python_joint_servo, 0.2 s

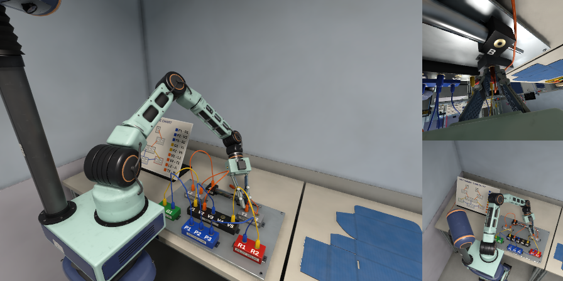R joints -15 59 -40 97 -6 57 121, 388 -261 68, -51 -50 -70, 72 -69 -4, 14. Torso joints 410. Base. Camera -251 -463 617, 80 46 -39, 51 -86 2
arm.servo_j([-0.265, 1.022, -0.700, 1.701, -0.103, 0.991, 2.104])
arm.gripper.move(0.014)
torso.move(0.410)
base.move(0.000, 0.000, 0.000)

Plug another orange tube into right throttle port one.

arm.servo_j([-0.261, 1.016, -0.699, 1.705, -0.100, 0.986, 2.098])
arm.gripper.move(0.006)
